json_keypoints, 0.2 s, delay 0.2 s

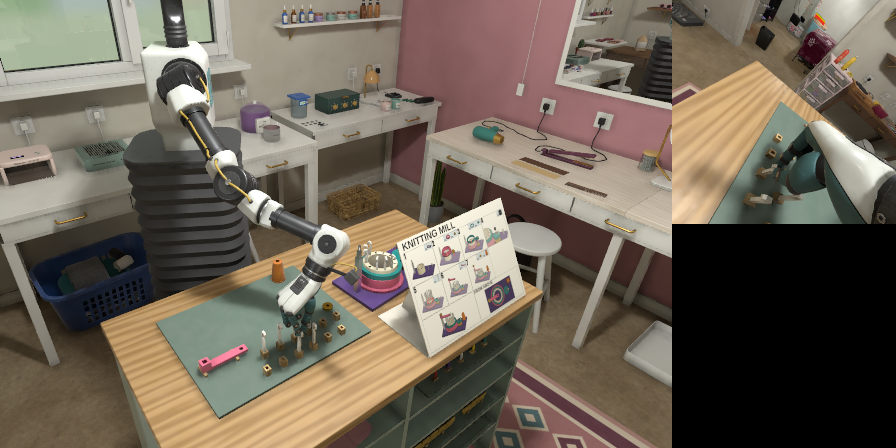R 279 -683 895, 1 0 -100, -87 -50 -1, 0, tips 15 36 125, 17 51 125, 7 44 63, -10 42 57, -22 41 51. Base. Camera 224 -1509 1672, 14 85 -51, 99 -15 2
{"arm": {"points": [277.8, -683.8, 1015.5, 287.3, -678.3, 895.5, 270.0, -688.3, 895.4], "thumb": [15.2, 35.9, 124.8], "index": [16.7, 51.0, 125.4], "middle": [6.7, 44.2, 63.1], "ring": [-10.1, 41.8, 56.6], "little": [-21.7, 41.4, 51.2]}, "base": [0.0, 0.0, 0.000]}

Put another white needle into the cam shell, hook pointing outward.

{"arm": {"points": [279.7, -683.4, 1061.9, 289.4, -677.8, 942.0, 271.7, -688.0, 941.8], "thumb": [17.0, 46.9, 121.7], "index": [17.6, 47.0, 123.0], "middle": [6.7, 44.3, 62.7], "ring": [-10.5, 41.5, 57.0], "little": [-21.0, 40.7, 51.6]}}
